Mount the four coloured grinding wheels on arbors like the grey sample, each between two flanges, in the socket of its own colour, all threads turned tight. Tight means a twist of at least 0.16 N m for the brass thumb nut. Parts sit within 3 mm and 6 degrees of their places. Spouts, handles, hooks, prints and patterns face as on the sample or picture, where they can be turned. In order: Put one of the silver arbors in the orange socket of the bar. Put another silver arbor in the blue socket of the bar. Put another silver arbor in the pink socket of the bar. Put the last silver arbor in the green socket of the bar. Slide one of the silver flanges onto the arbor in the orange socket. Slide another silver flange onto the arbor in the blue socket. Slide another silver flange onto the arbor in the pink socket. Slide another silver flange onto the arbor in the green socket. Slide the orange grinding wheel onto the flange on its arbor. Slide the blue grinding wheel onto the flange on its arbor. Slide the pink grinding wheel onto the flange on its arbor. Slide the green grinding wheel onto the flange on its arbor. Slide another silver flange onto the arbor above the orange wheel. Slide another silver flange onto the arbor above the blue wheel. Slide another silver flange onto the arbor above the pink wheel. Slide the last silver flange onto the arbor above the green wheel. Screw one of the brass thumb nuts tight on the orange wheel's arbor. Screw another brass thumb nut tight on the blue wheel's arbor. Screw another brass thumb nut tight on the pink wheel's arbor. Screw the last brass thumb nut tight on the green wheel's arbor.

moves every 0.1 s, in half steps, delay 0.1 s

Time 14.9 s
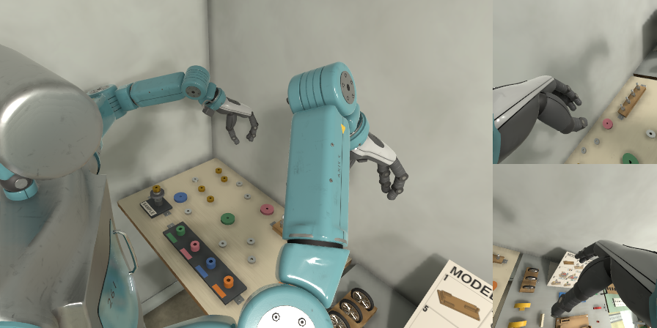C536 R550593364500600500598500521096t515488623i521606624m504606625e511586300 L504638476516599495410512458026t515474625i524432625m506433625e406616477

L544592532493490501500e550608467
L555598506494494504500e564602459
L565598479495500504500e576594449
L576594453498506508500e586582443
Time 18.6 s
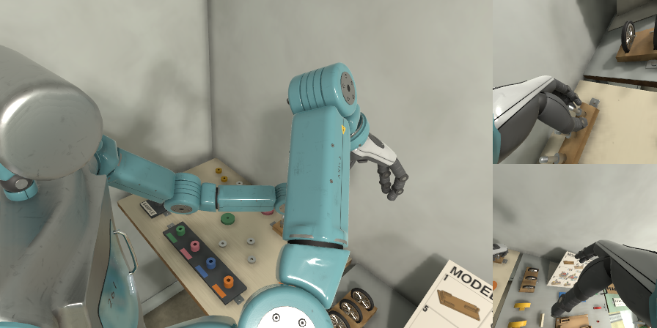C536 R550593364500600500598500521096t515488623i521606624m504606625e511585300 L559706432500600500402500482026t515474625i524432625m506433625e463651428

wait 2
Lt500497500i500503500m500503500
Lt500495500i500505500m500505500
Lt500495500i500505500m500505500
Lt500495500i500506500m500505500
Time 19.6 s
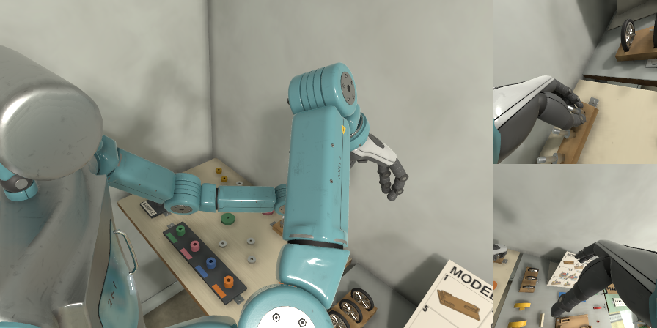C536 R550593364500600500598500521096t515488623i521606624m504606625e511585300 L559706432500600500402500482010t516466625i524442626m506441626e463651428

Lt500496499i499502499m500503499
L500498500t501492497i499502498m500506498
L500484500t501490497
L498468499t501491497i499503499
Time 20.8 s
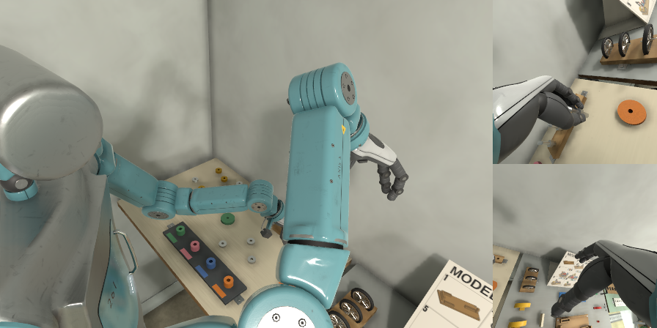C536 R550593364500600500598500521096t515488623i521606624m504606625e511585300 L536695422501600500402501482008t516465624i524443625m507441626e440664432

L406498456e427524506
L407498454e428520504
L406502456
L406502456
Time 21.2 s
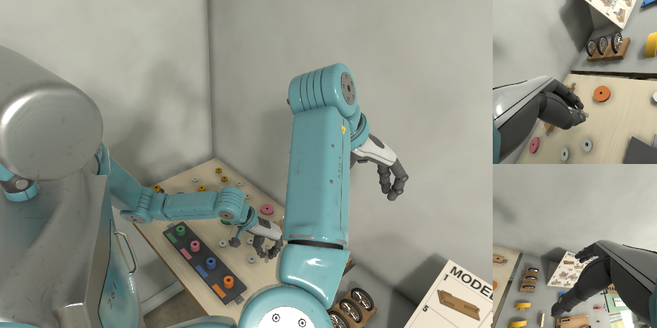C536 R550593364500600500598500521096t515488623i521606624m504606625e511586300 L516694413501600500402501482008t516465624i524443625m507441626e424668433

L409506458
L417510460
L435516469
L455518479
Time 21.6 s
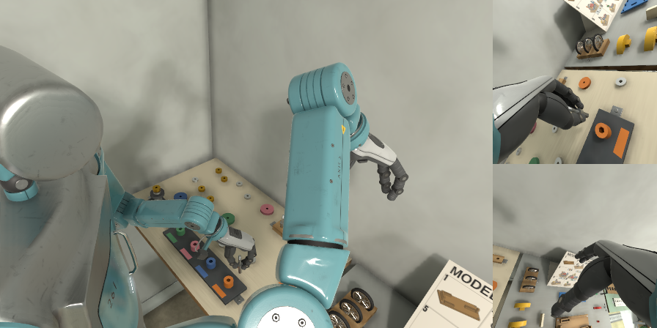C536 R550593364500600500598500521096t515488623i521606624m504606625e511586300 L498696404501600500402500482008t516465624i524443625m507441626e410670431

L479514489
L493504496
L500500500
hold
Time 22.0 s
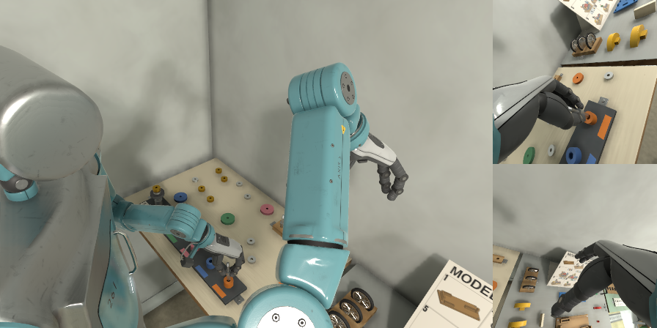C536 R550593364500600500598500521096t515488623i521606624m504606625e511586300 L494698402500600500402500482008t516465624i524443625m507441626e407670431

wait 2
L501502503
L501504503
L499508502
L498510499
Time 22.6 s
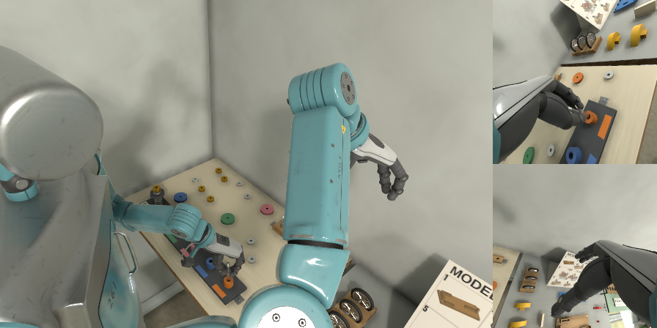C536 R550593364500600500598500521096t515488623i521606624m504606625e511586300 L494699403500600500402500482008t516465624i524443625m507441626e407670431

L500510500
L500510500
L500510500
L500510500
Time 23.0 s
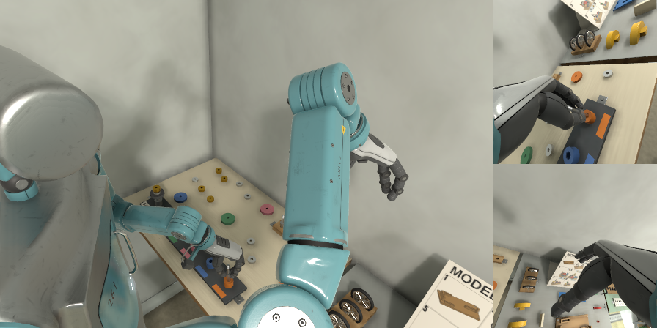C536 R550593364500600500598500521096t515488623i521606624m504606625e511586300 L494701403500600500402500482008t516465624i524443625m507441626e406670431

L500510500
L500510500
L500510500
L500510500
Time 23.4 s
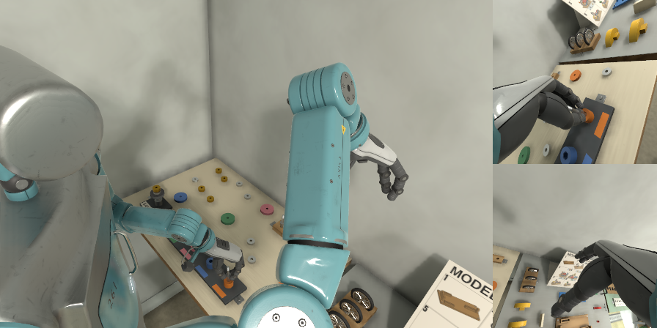C536 R550593364500600500598500521096t515488623i521606624m504606625e511586300 L494703403500600500402500482007t516465624i524443625m507441626e405670430

L498510499
L498508499
L500504500
hold
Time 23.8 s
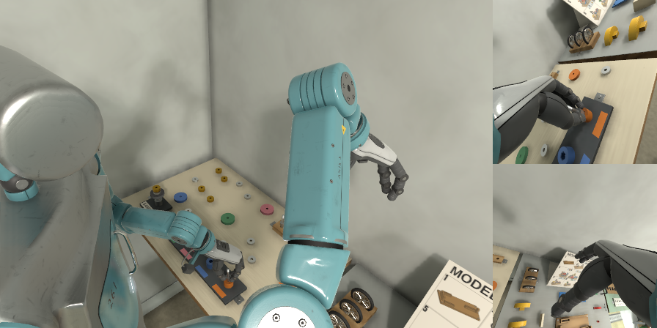C536 R550593364500600500598500521096t515488623i521606624m504606625e511586300 L494705403500600500402500482007t516465624i524443625m507441626e405670430

hold
Lt500492498i499503499m499505498
Lt500497499i500501499m500502499
Lt500501500i500499500m500499500
L500496500t500502500i500499500
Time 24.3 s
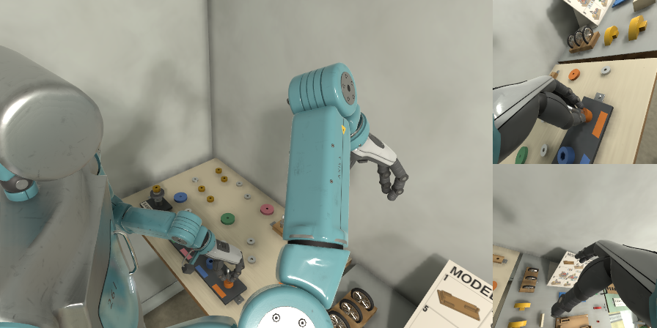C536 R550593364500600500598500521096t515488623i521606624m504606625e511586300 L494705403500600500402500482009t516465624i524442625m506441626e405670430

L500474500t500502500i500498500m500498500
L500450500t500502500i500498500m500498500
L504436502t500505500i500494500m500495500
L510436507500502500500t500506500i500492500m500494500
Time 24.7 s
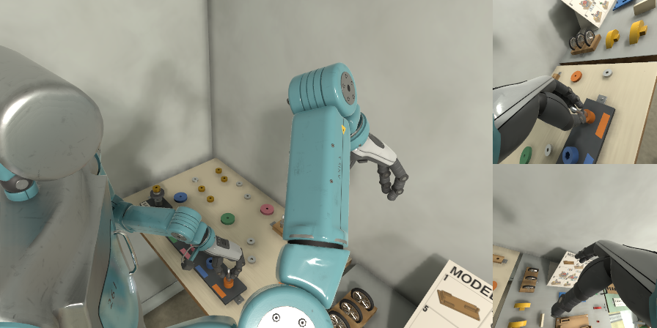C536 R550593364500600500598500521096t515488623i521606624m504606625e511586300 L494698403500600500402500482014t516468625i524440625m506438626e408670431

L534448522500504500500t500505500e550492521
L557462538500508500500
L577474551500510500500
L587484558500512500500m500500499
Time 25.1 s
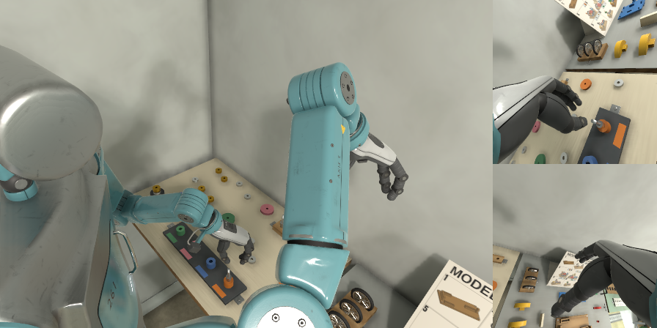C536 R550593364500600500598500521096t515488623i521606624m504606625e511585300 L502688408500600500401500486025t515473625i524433625m506433626e419667436

L591492560500512500500
L591498560500512500500
L591502560500512500500
L591506560501510498500
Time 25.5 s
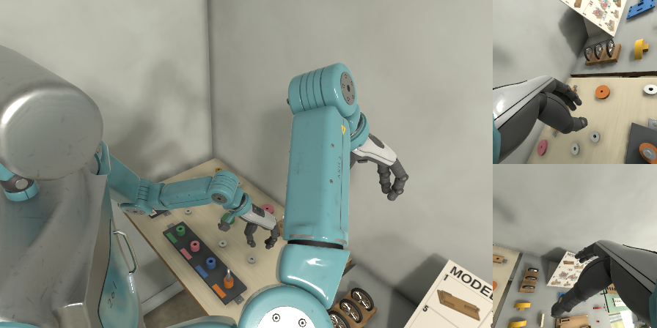C536 R550593364500600500598500521096t515488623i521606624m504606625e511585300 L521687420499600500400499495025t515473625i524433625m506433625e434662440

L591510560499510497500
L589512559499512497500
L585516557501512498500
L579522552501510498500
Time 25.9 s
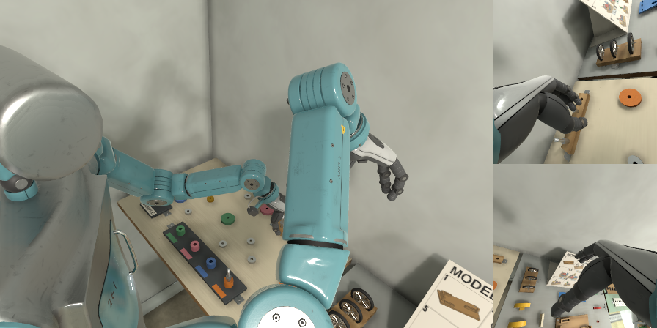C536 R550593364500600500598500521096t515488623i521606624m504606625e511585300 L540688433500600499400500503026t515473625i524433625m506433625e448655442

L560526540501508498500
L540526527
L520518513
L507506504501502498500
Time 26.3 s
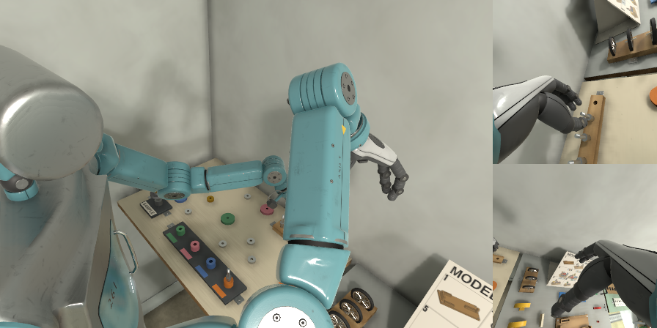C536 R550593364500600500598500521096t515488623i521606624m504606625e511585300 L551693441500600499400500507026t515473625i524433625m506433625e456649440

hold
hold
hold
L500512500
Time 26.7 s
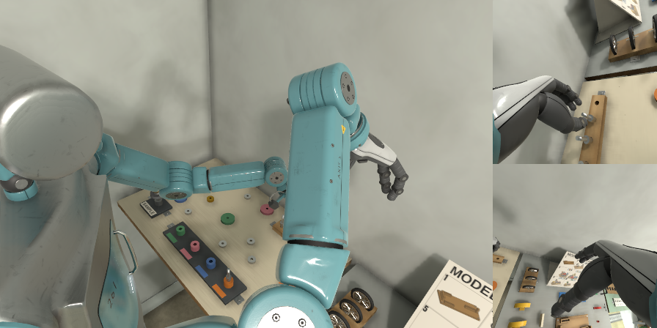C536 R550593364500600500598500521096t515488623i521606624m504606625e511585300 L552693441501600500400501508026t515473625i524433625m506433625e456650440

L501526498
L501536498
L500540500
L500538500
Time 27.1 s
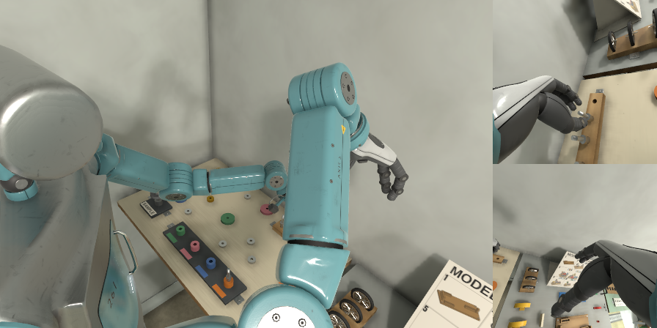C536 R550593364500600500598500521096t515488623i521606624m504606625e511585300 L552699441501600500400501508026t515473625i524433625m506433625e456650438

L498534499
L500524500
L500518500
hold
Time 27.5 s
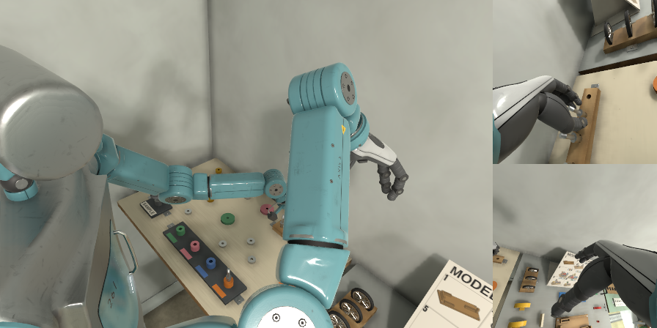C536 R550593364500600500598500521096t515488623i521606624m504606625e511585300 L552705441500600500400500508026t515473625i524433625m506433625e457651437

hold
hold
Lt500497500i499502500m500502500
Lt500494500i499505500m500504500
Lm500504500
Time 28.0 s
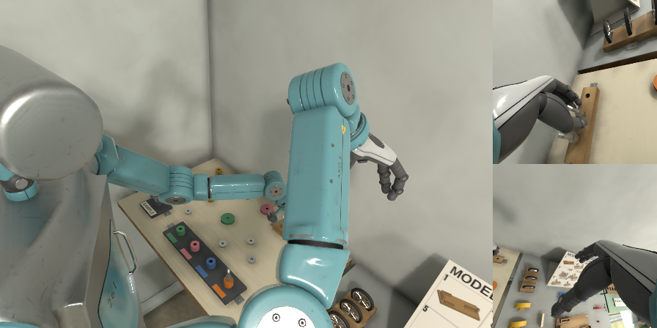C536 R550593364500600500598500521096t515488623i521606624m504606625e511585300 L552706441501600500400501508021t515471625i524434625m506435625e457651437

Lt500495500i500505500m500504500
Lt500495500i500505500m500504500
Lt500495500i500505500m500504500
Lt500495500i500505500m500505500
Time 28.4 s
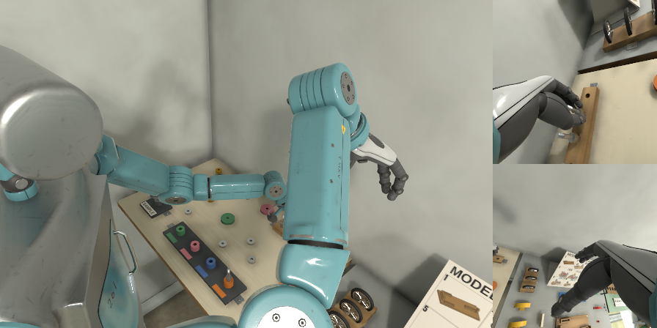C536 R550593364500600500598500521096t515488623i521606624m504606625e511585300 L552706441501600500400501508011t516466625i524440625m506439625e457651437

Lt500499500i500501500m500501500
Lt500495498i500501499m500501499
L500498500t500490496i499503498m500503498
L500482500t501488496i499505498m500505498
L498466499t500490497
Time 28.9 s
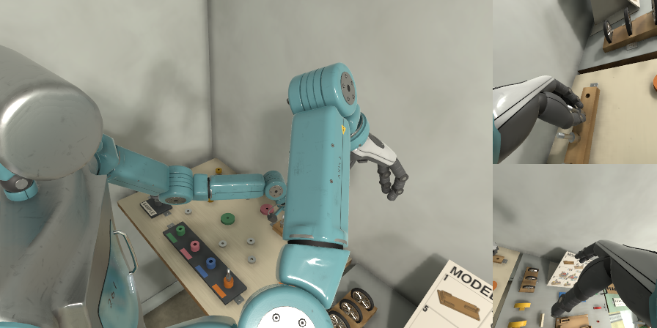C536 R550593364500600500598500521096t515488623i521606624m504606625e511585300 L552705441500600500400500508008t516464624i524441625m507439625e456651437

L482462495m499506498
L461468489
L434476480
L414482474
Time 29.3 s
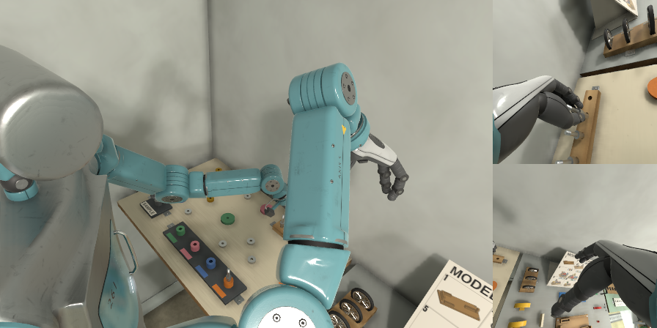C536 R550593364500600500598500521096t515488623i521606624m504606625e511585300 L546698439501600500400501508008t515464624i524442625m506440625e448655441

L403486470
L399488469499500502500
L397492468
L397496468
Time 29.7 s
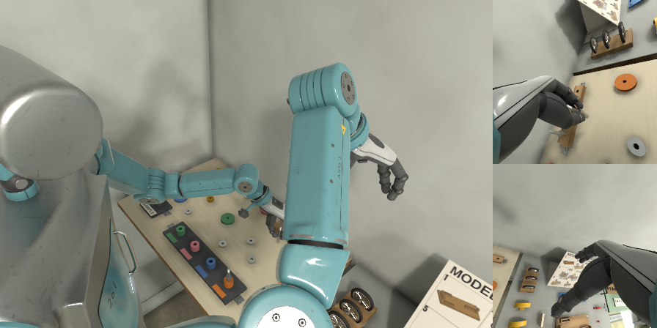C536 R550593364500600500598500521096t515488623i521606624m504606625e511585300 L526695433501600500400501508008t515464624i524442625m506440625e429660446

L396498467
L397498469
L397500469
L397504468
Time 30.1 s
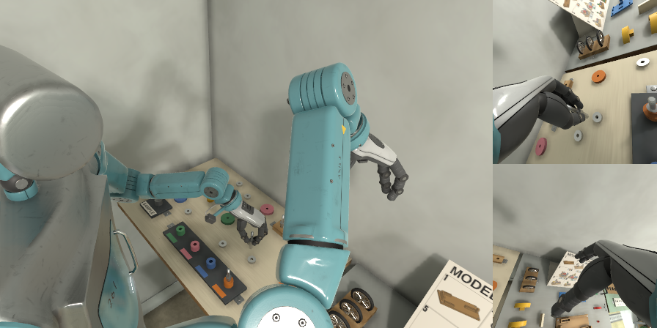C536 R550593364500600500598500521096t515488623i521606624m504606625e511585300 L504694426501600500400501508008t515464624i524442625m506440625e409660448

L401506469
L409510471
L428516479
L452518484
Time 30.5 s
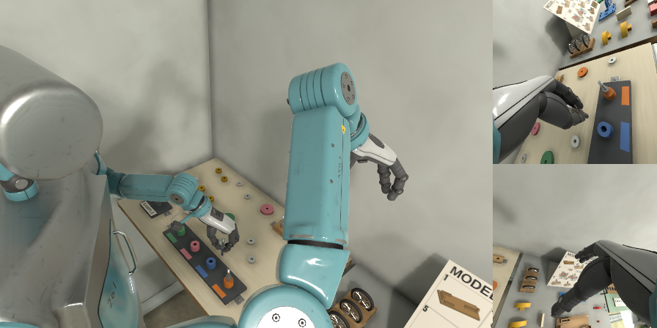C536 R550593364500600500598500521096t515488623i521606624m504606625e511585300 L485696420501600500400501508008t515464624i524442625m506440625e391657447

L475512492
hold
hold
hold
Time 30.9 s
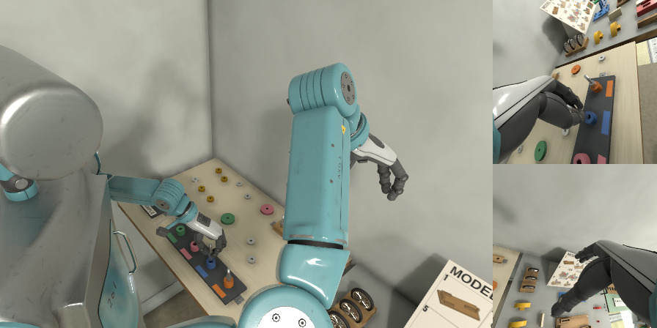C536 R550593364500600500598500521096t515488623i521606624m504606625e511585300 L480698419500600500400500508008t515464624i524442625m506440625e388656446

L500502500
L499502502
L499504502
L500506500
L500510500
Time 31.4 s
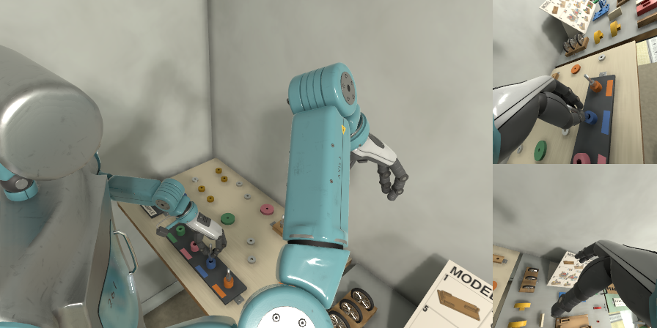C536 R550593364500600500598500521096t515488623i521606624m504606625e511585300 L480699419500600500400500508008t515464624i524442625m506440625e387656446

L500510500
L500510500
L500510500
L500510500
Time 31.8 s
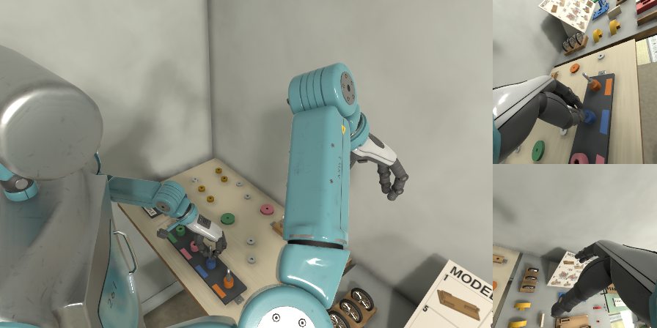C536 R550593364500600500598500521096t515488623i521606624m504606625e511585300 L480701419500600500400500508008t515464624i524442625m506440625e387657446

L500510500
L500510500
L499510502
L499510502
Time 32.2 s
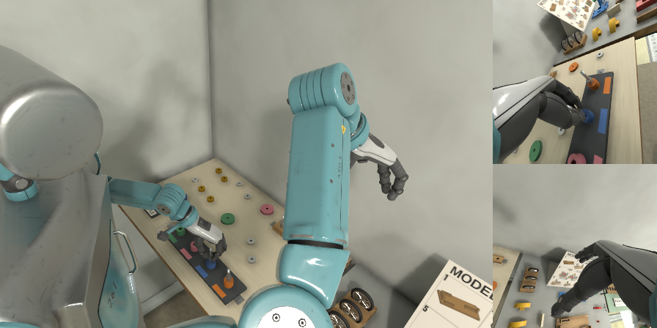C536 R550593364500600500598500521096t515488623i521606624m504606625e511585300 L480703419500600500400500508008t515464624i524442625m506440625e387657445

L500510500
L500508500
hold
hold
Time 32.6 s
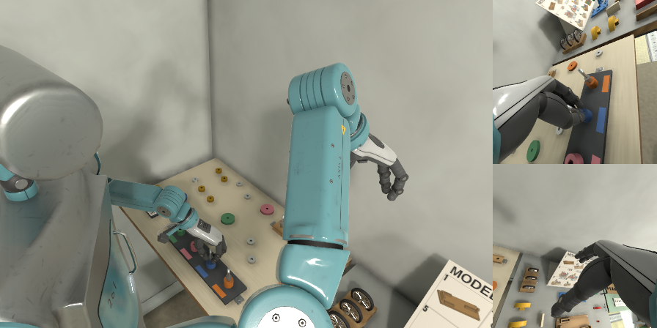C536 R550593364500600500598500521096t515488623i521606624m504606625e511585300 L480704419500600500400500508008t515464624i524442625m506440625e387657445

Lm500506497
hold
Lt500493498i499503499m500504498
Lt500498500i500501500m500501500
Lt500501500i500499500m500499500
Lt500501500i500499500m500499500
L500498500t500502500i500498500m500498500
L500476500t500502500i500497500m500497500
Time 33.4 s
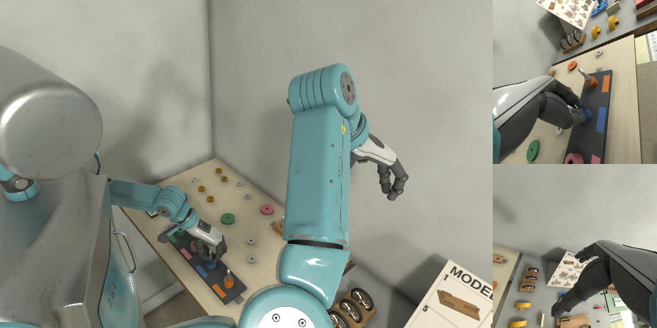C536 R550593364500600500598500521096t515488623i521606624m504606625e511585300 L480704419500600500400500508011t515466625i524441625m506439625e387657445

L502450501t500506500i500494500m500494500
L505436503t500507500i500493500
L512436506i500495500
L538448517
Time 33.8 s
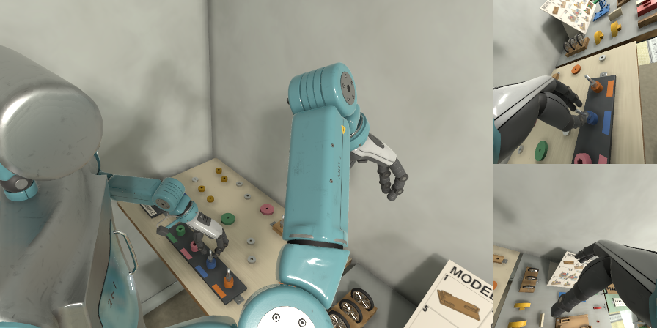C536 R550593364500600500598500521096t515488623i521606624m504606625e511585300 L480694419500600500400500508023t515472625i524434625m506433625e390656448

L566462529
L587476540
L596486545
L600492547e591508502
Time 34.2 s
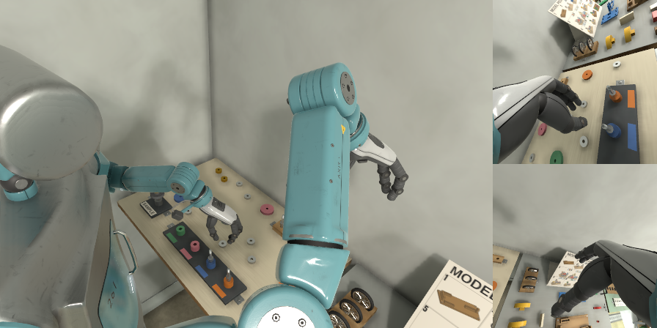C536 R550593364500600500598500521096t515488623i521606624m504606625e511585300 L495687426500600500400500508025t515473625i524433625m506432625e407657453

L600498547
L600502547
L600506547
L600510547
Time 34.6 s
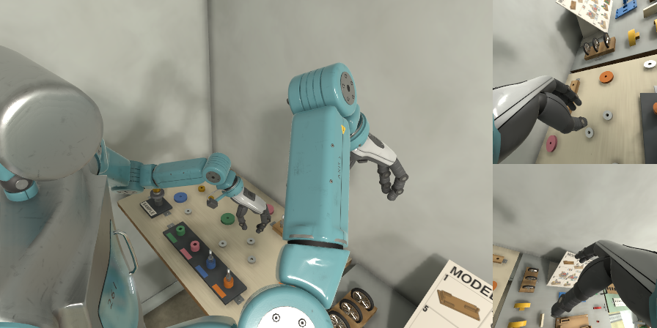C536 R550593364500600500598500521096t515488623i521606624m504606625e511585300 L516687436500600500400500508026t515473625i524433625m506432625e426656452

L598512546
L595516547
L588522543
L567526532
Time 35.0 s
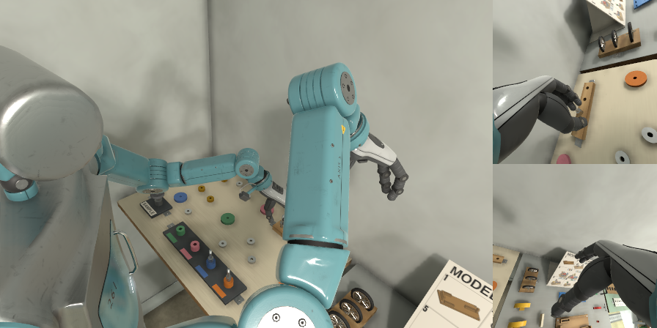C536 R550593364500600500598500521096t515488623i521606624m504606625e511585300 L536690445499600499400500508026t515473625i524433625m506432625e444652448

L545524521
L522516509
L507506504
hold
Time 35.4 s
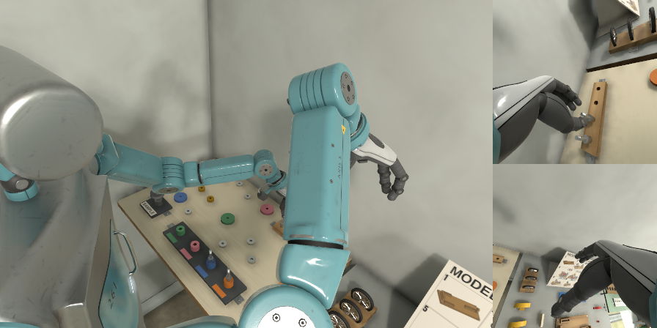C536 R550593364500600500598500521096t515488623i521606624m504606625e511586300 L544693449500600499400500508026t515473625i524433625m506432625e450650446

hold
hold
L500514500
L499526502
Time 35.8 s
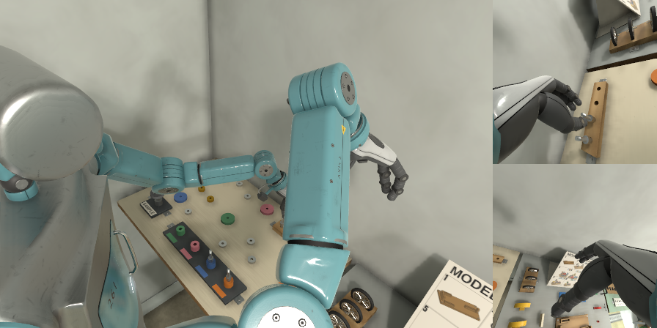C536 R550593364500600500598500521096t515488623i521606624m504606625e511586300 L544694449500600500400500508026t515473625i524433625m506432625e449650446

L500536500
L500538500
L500538500
L500532500
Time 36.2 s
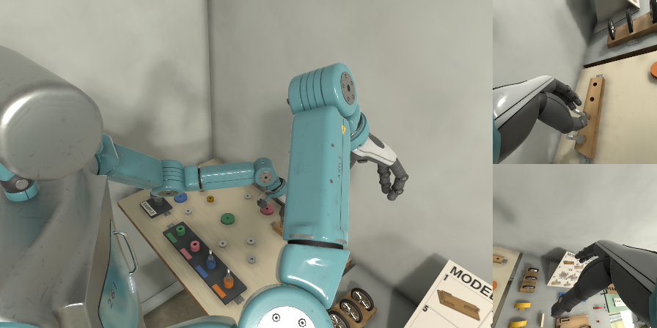C536 R550593364500600500598500521096t515488623i521606624m504606625e511586300 L544702449500600500400500508026t515473625i524433625m506432625e449652444

L500524500
L500516500
L500508500
hold
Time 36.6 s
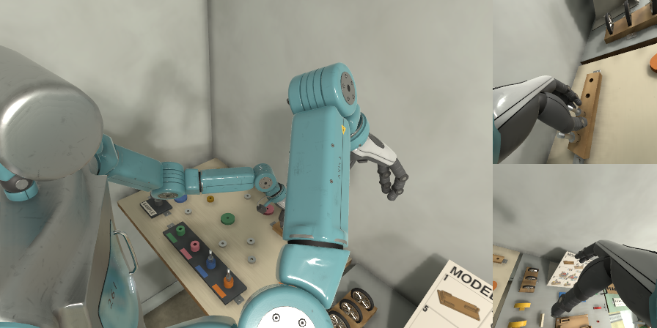C536 R550593364500600500598500521096t515488623i521606624m504606625e511586300 L544706449500600500400500508026t515473625i524433625m506432625e450652443

hold
Lt500495500i500502500m500503500
Lt500493500i500504500m500505500
hold
Lt500494500i500504500m500505500
Lt500495500i500504500m500505500
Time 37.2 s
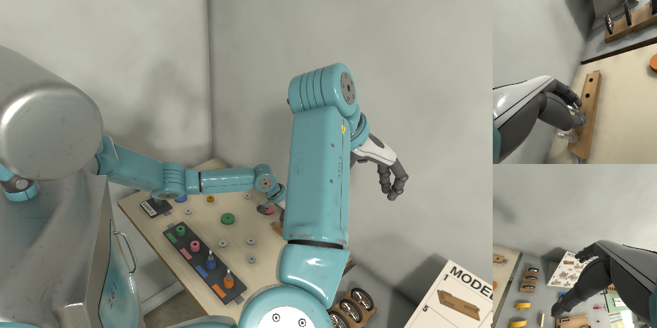C536 R550593364500600500598500521096t515488623i521606624m504606625e511586300 L544706449500600500400500508015t515467625i524436625m506437625e450652443

Lt500495500i500504500m500505500
Lt500500499i500504500m500500499
Li500505500
Li500505500
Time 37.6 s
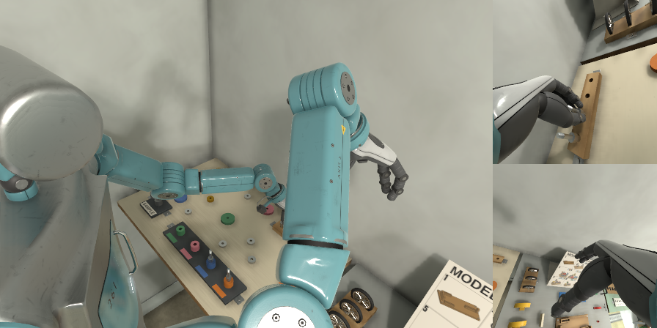C536 R550593364500600500598500521096t515488623i521606624m504606625e511586300 L544706449500600500400500508010t515465625i524441625m506439626e450652443

L500498500t500497499i499500500m500501500
L500480500t501492498i499500499m500503499
L496464500
L479460498i500502499
